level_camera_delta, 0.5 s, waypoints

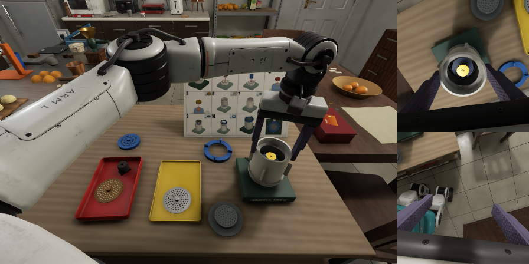R 391 106 -24, 0 100 0, 89 0 -45, 128. L 204 367 345, 0 100 0, -96 0 28, 93. Base. Head 27 41. Camera 509, 0 65 76, 100 0 0

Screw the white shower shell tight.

R500500500 L500502500500503500514 B500500500
